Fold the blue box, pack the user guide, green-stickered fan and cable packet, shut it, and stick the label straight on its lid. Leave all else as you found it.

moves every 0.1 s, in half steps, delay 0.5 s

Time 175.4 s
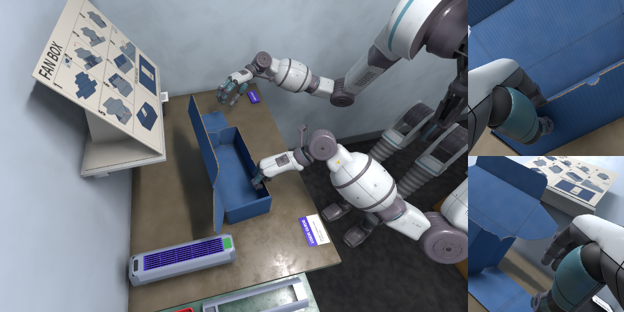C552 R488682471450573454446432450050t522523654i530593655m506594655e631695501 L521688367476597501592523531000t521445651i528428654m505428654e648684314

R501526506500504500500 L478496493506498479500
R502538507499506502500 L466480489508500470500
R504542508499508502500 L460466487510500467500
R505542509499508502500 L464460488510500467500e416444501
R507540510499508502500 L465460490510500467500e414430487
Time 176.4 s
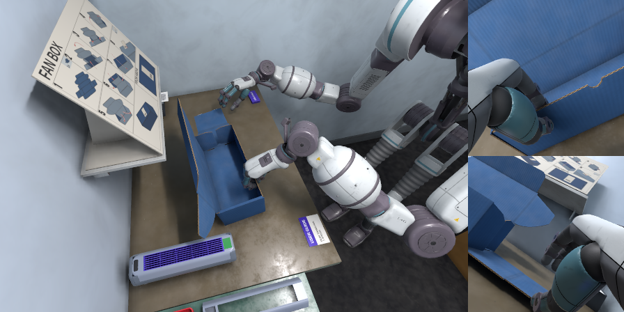C552 R489693476443571459443430458050t522523654i530593655m506594655e639698494 L514682365501600509595496532000t521446651i528429654m505428654e632676316

R448502485
R457488490500498500500e453496499 L509508502498500506500
R475466496500488500500e457488517 L522522507494500518500
R492444494500480500500 L535536510489500527500
R501434486502474501500 L539540512488498531500
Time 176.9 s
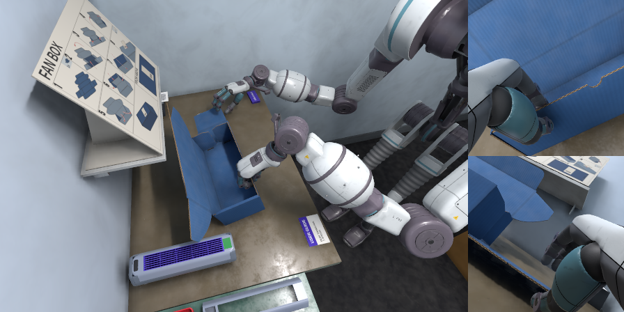C552 R481696474442571459442429459050t522523654i530593655m506594655e633699491 L512679364509599512594487531000t521446651i528429654m505428654e624667313

R503432477500472500500 L537542511490498533500
R502434471500470500500t499500499 L534546511491500531500e582550498
R501434463498466499500 L527538508492502524500e570544508
R502438451497460500500 L516528505
R500442444497454500500 L504522501498500503500
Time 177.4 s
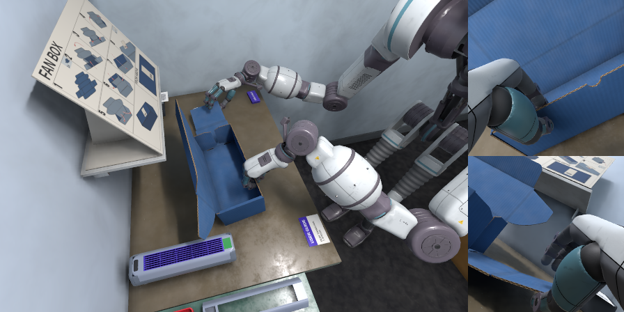C552 R473689471447571454446430454050t522523654i530593655m506594655e621696494 L515683365496600507595501532000t521446651i528429654m505428654e631672312

R498448440497450500500
R496454439497450500500t501501500
R499460439496450499500t501502500
R499464439496452499500
R500468437496452499500
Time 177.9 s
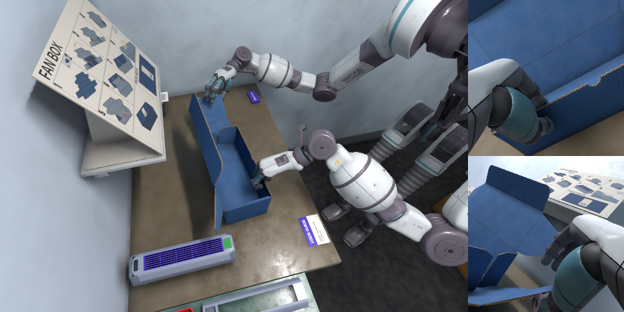C552 R475672462461570440463429441051t521522653i530593655m506594655e608689504 L521689367476597501592523531000t521445651i528429654m505428654e647682312

R502474436493452500500t501502501
R503480434493452500500 L500520497501500496500
R504484432491452498500
R507486429491452498500t500501500
R507490442492462497500e442468460
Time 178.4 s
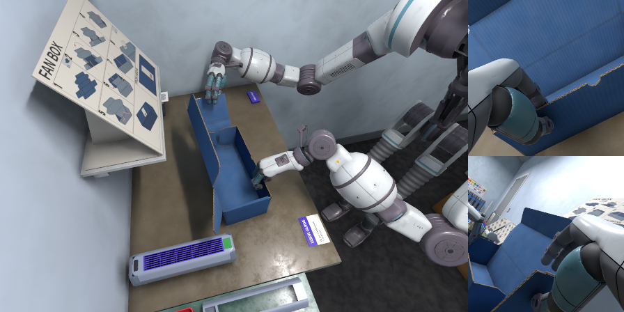C552 R477661446490568428491427432051t521522653i530593655m506594655e587679505 L521689367475597500592524531000t521445651i528429654m505428654e647682312

R502496468497480498500
hold
hold
Rt499500499
hold
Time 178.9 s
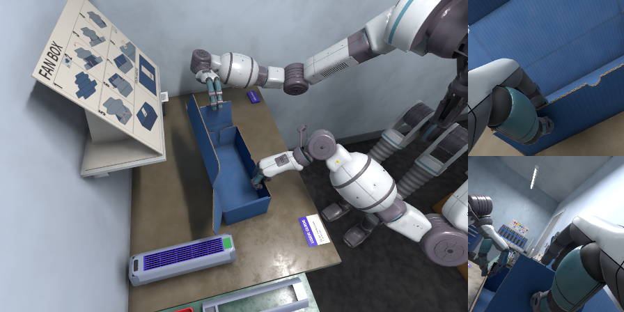C552 R480656431518563425516423439050t522523654i530593655m506594655e567670494 L521689367475597501592523531000t521445651i528429654m505428654e647682312

hold
R498502496t499500500
hold
hold
hold
R496502469494500498500 L497520498
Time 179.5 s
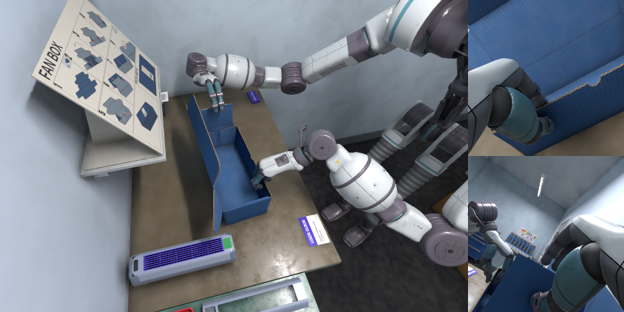C552 R480655427525562426520422441050t522523653i530593655m506594655e563667492 L521689367475597501592523531000t521445651i528429654m505428654e647682312

R496502444488498496500t500499500 L495520496
R501514430488498496500 L491520495
R505522441496500499500 L491520495
R508536460510500503500t500501500 L491522495
R503540480522500507500 L491522495
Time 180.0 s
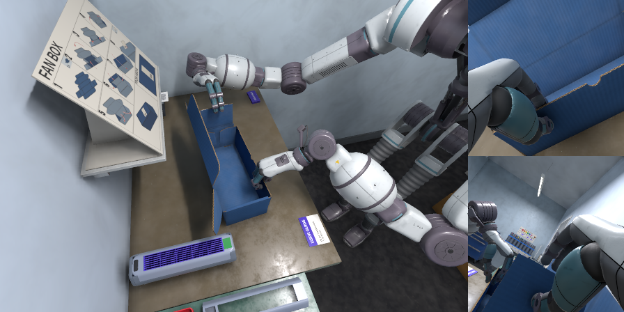C552 R480655427525562426520422441050t521523653i530593655m506594655e563667492 L521689367475597501592523531000t521445651i528429654m505428654e647682312

R498538493531500512500
R496534499536502512500t500499501
R496524502540502513500
R499520502540500513500t500497501
R499512502539500512500
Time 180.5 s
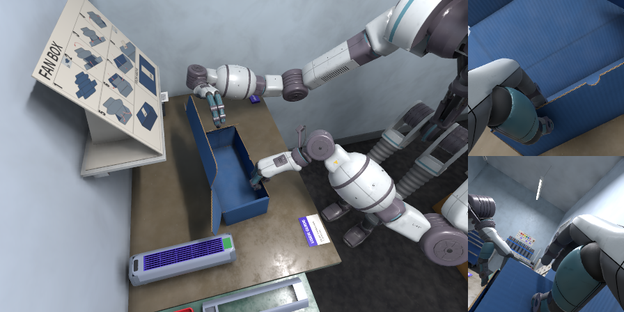C552 R482660414526561425520421442049t521523653i530593655m506594655e564671484 L519688367476597501592523531000t521445651i528429654m505429654e646681312

R500510500539500512500
R496512505537500514500m499499499
R494520511537500514500t500499499i500501500m499500499
R492532514530498510500i500502500m500501500
R491540515522496507500m500501500
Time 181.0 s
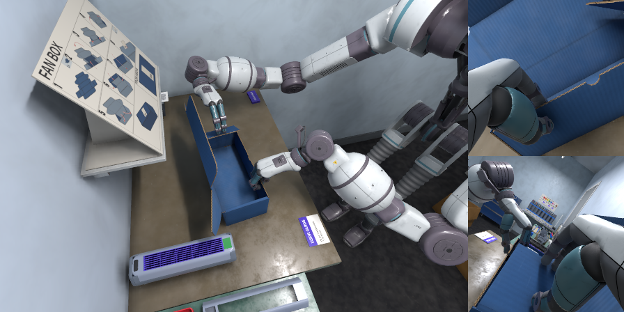C552 R482667415519583447527444422049t521524654i530593655m506594655e562666491 L519688367476597501592523531000t521445651i528429654m505428654e646681312

R490548513515496504500
R491548508512496504500t500502500i500498500m500498500
R494548501514496505500t500503500i500498500m500499500
R496546495520498507500t500506500i500497500m500498500
R498546496520498507500t500507500i500496500m500497500
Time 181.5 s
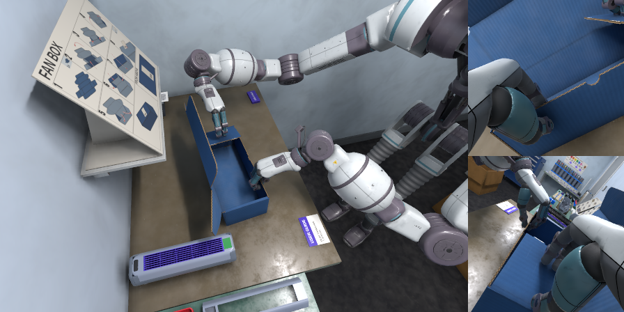C552 R481672418508597477533476409052t521522653i530595655m506594654e558660497 L519688367476597501592523531000t521445651i528429654m505428654e646681312

R497546498514500505500t500508499i500496499
R497544500508500503500t500505499
R497538500506500502500t500505500i500498500m500497500
R496532502504498501500t500505499i500498500
R496528502t500506499i500497500
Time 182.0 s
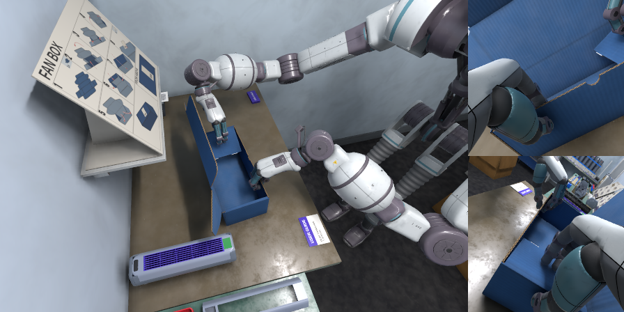C552 R480684420504600491537490407049t521524653i530593655m506593654e558659498 L519688367476597501592523531000t521445651i528429654m505428654e646681312

R495524504502498501500t500507499i500495500m500497500
R495522504t500507499
R495520504503500500500t501507499i500495499m500497499
R496516505503500500500t501508499i500494499m500496499
R496512505t501508499i500494499
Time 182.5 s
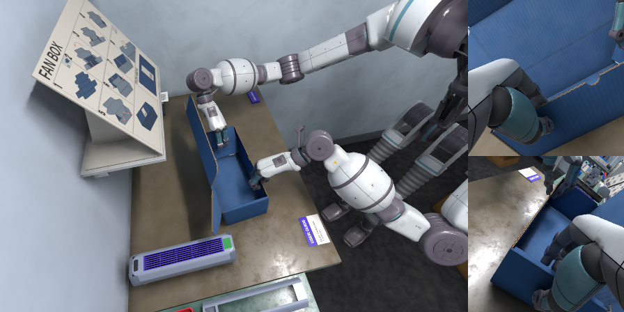C552 R480692421501600497538497407040t521529653i530590654m506589654e559660498 L519688367476597501592523531000t521445651i528429654m505428654e646681312

R496512505t500508499m500497500
R495512504497500500500t500508498i500494499m500497500
R495510504496502499500t500509498i500494499m500496500
R495508504495502496500t500509498i500493499
R495510504495502496500t500510498i499491498m500496499
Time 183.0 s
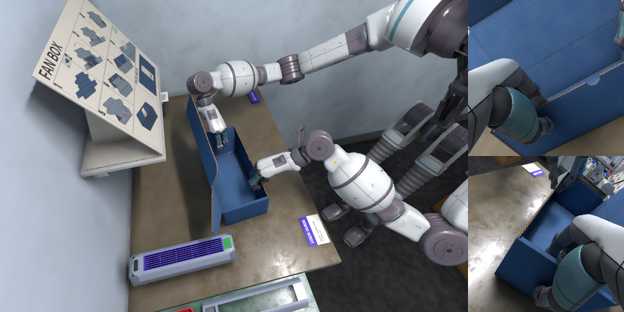C552 R479696422501600499538498408031t522534652i530585653m506586653e559660498 L519688367476597501592523531000t521445651i528429654m505428654e646681312

R495510504496504499500t501511498i499490498m500495499
R495510504496504499500t501512497i499489497m500494498
R494512505494504498500t501512497i500488497
R492512504495504496500t501513497i500487497m500493498
R492512504495504496500t501514496
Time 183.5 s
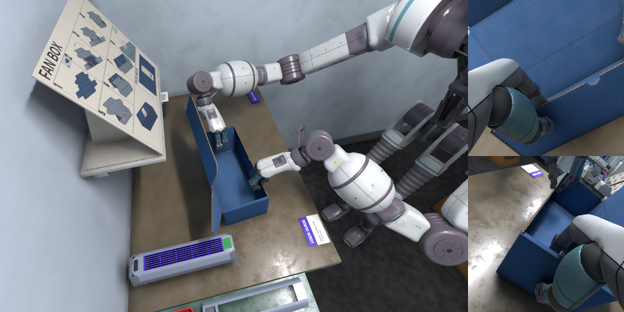C552 R479697424502600496538495407023t522539651i530582654m506582654e560660499 L519688367476597501592523531000t521445651i528429654m505428654e646681312

R492514507494504498500t501514496i499486496m501492497
hold
Rt502515495i499484495m501490496
R493512502501502498500
Rt502516495i500483495
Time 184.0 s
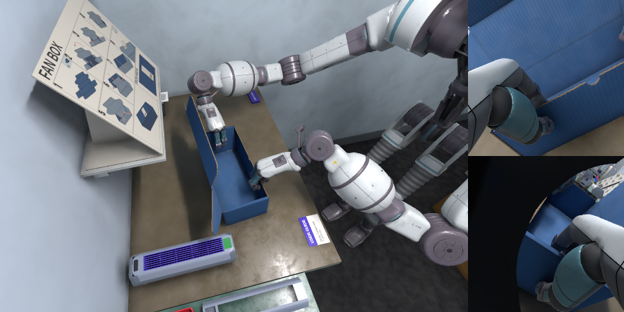C552 R479697424503600491535491407020t522541652i530582654m506582654e561661499 L519688367476597501592523531000t521445651i528428654m505428654e646681312

hold
R493512502t502517494i500483495m500490496
Rt502518494
hold
Rt502519494i499484495m500491497
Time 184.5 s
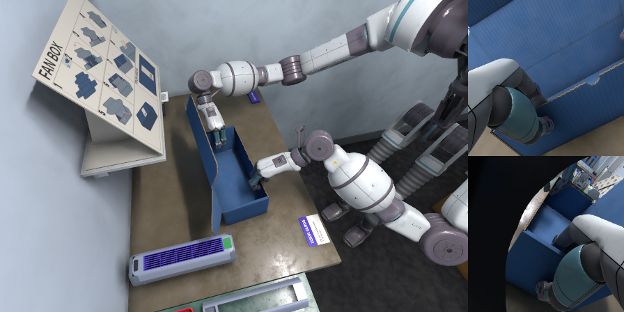C552 R479697424504599489533488406019t521542651i530581654m506582654e562662499 L519689367476597501592523531000t521445651i528428654m505428654e646681312

Rt503521493i499482494m500490497
hold
Rt503523492i499482494m500490497
Rt503523491m500492498
Rt503523491i500485495
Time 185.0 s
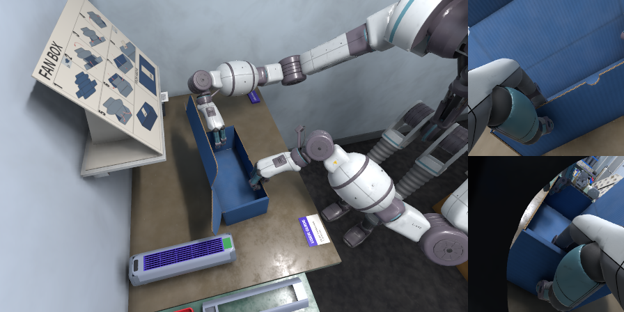C552 R478697425504599489533488406015t521544651i530578653m506579653e562662499 L519689367476597501592523531000t521445651i528428654m505428654e646681312

Rt503523491i500484495m500493498
Rt503524490i500483494m500492497
Rt503525490i499483493m501491497
R499508494
hold
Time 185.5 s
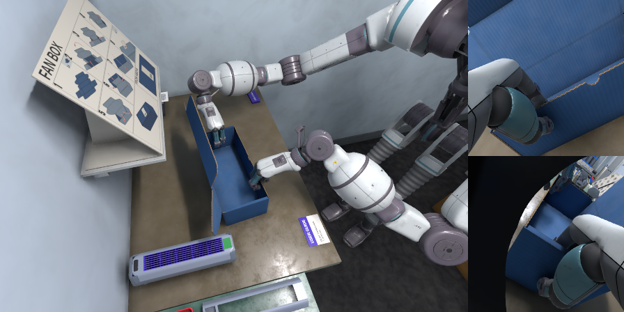C552 R478697425504599489533488406004t522548650i529572652m506573652e562662500 L519689367476597501592523531000t521445651i528428654m505428654e646681312

hold
R499506494
hold
R499504494
Rm500491495
hold
R500502493
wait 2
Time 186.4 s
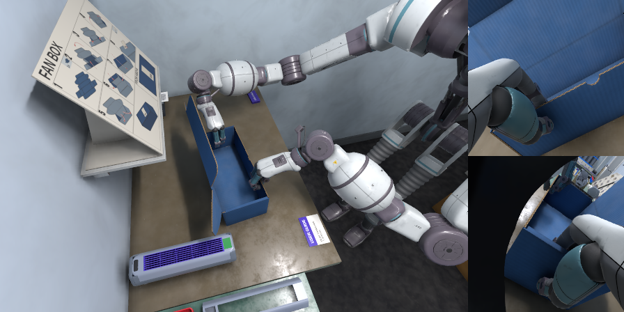C552 R478697425504599489533488406003t522547651i530571653m507572653e562662500 L519689367476597501592523531000t521445651i528428654m505428654e646681312

R499504494
R499510494
R499516494
R498520496i499485494m500491495
R498524496
R498528496
R498530496t504528488i500484493m500493497
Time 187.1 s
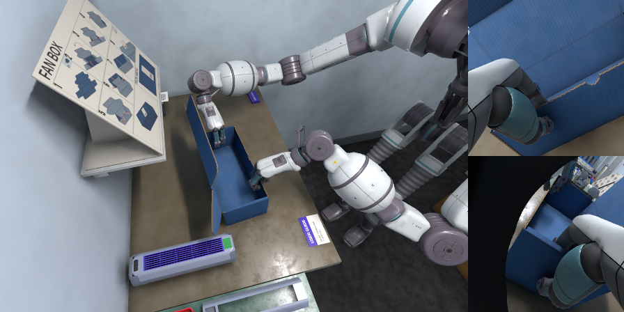C552 R478697425504599489533489406003t522547651i530571653m506571652e562662500 L519689367476597501592523531000t521445651i528428654m505428654e646681312

hold
R497530498
hold
hold
R498528499 L494520501
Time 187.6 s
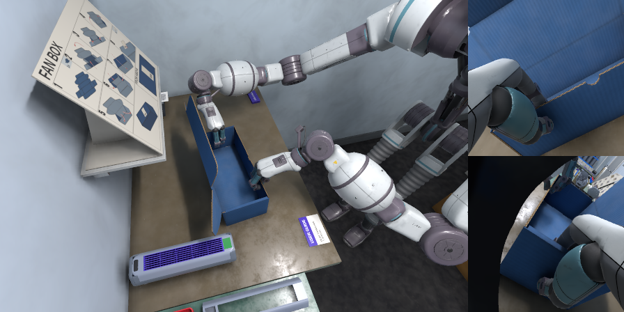C552 R478697425503599489533488406003t522548651i529571653m506572652e562662499 L519689367476597501592523531000t521445651i528428654m505428654e646681312

R498526519501502498500 L489518517500502497500
R497522543501504498500 L483516535500504497500
R496520560501506498500 L478514551500508497500
R496514568500508500500 L476512560500508497500e472498526
R496512570501508498500 L477510563501508498500e470496525
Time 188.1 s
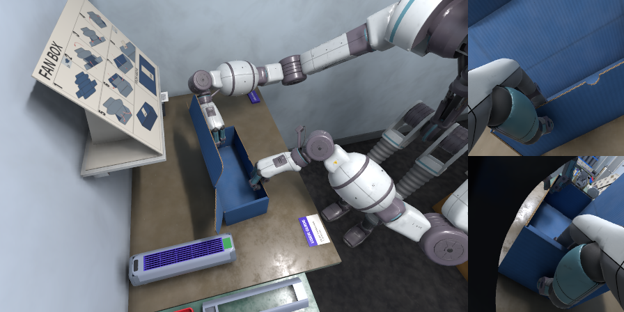C552 R478697425503599488533488406003t522548650i530571653m505572652e562662499 L519689367475597501592523531000t521445651i528428654m505428654e646681312

R499508567501506498500 L479508560501508498500
R499504560501506498500 L480506553500508500500
R498502554501506498500 L481506548500508500500
R499502537 L488504536
R499502517500502500500
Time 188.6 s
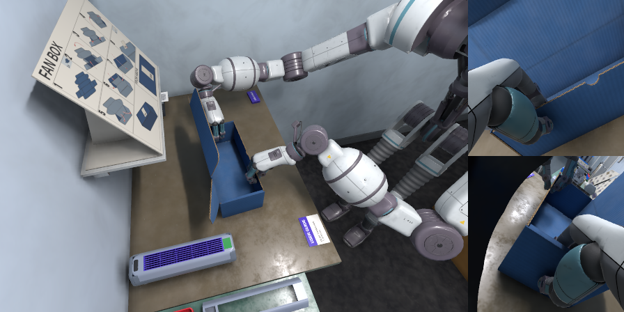C552 R477698436502599488528488405003t521550650i530573653m505574653e565661505 L516689375476597502594522527000t521445651i528428654m505428654e641681316

hold
hold
L500500500500500500500
hold
hold
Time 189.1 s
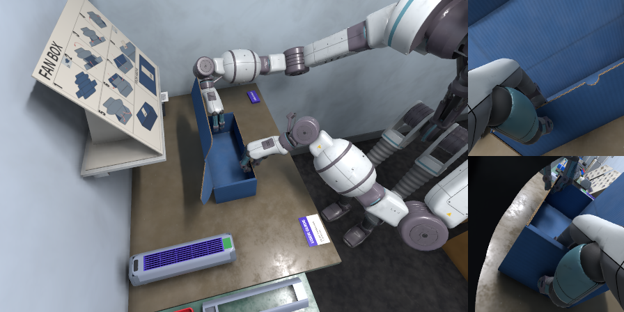C552 R477698449503599488524488404003t522550650i530573653m505574653e568659514 L512688386477597503595522522000t521445651i528428654m505428654e635681322

hold
Rt503522491i499484494m501492497 Lt504475488i501518493m501509496
Rt501509497i499493498m500496499 L500502500t502489496i501508497m500504498
Rt500499500i500501500m499500500 L499504502t500501500i499500500m499500500
Rm500501500 Li499499500m500499500
